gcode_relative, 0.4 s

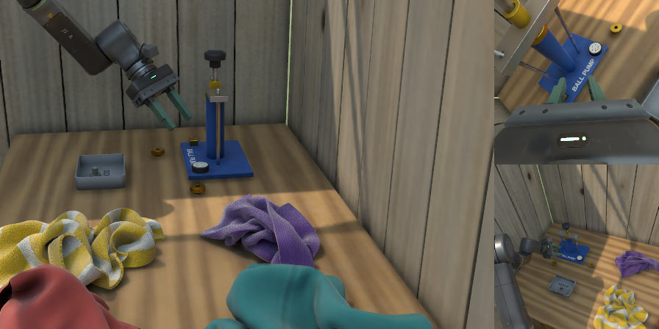R 637 197 94, 56 -40 -73, -75 -62 -24, 42. Base. Camera 550 -1298 575, 15 92 -37, 99 -16 2

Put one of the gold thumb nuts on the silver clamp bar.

G91 G1 X-24.6 Y14.8 Z-24.1 A18.6 B14.0 C-23.6 S41.9
